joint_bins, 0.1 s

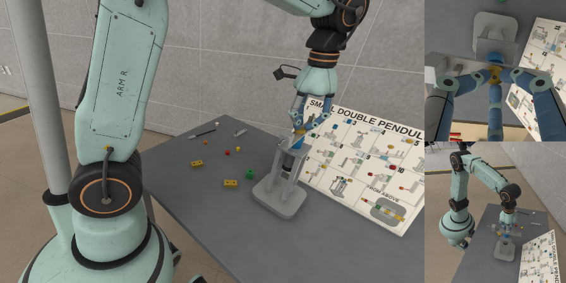R joints 27 5 92 5 72 -8, 396 -194 287, 1 -1 -100, 94 -34 2, 14, tips 0 -15 147, 13 7 147, -12 7 146. Torso joints 183. Base. Camera -110 -336 529, 61 56 -56, 70 -72 4

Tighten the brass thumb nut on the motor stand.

128 128 128 128 128 156 34 128 128 128 128 128 128 128 128 128 128 128 128 128
